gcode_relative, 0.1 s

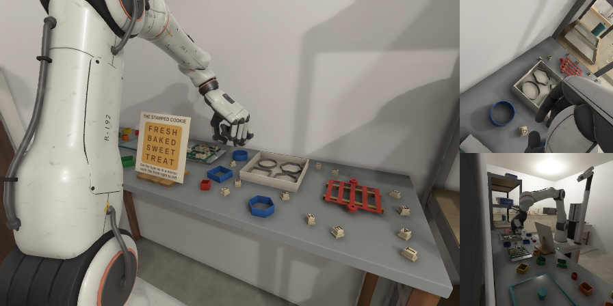R 627 90 897, 0 13 -99, 16 -98 -13, 8, tips 25 46 155, 25 88 157, 9 62 105, -14 57 94, -31 56 84. Base. Camera -25 -268 1189, 81 44 -39, 47 -88 -2

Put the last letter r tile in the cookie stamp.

G91 G1 X-8.0 Y-15.8 Z-0.1 A-0.4 B0.9 C-8.3 S7.4
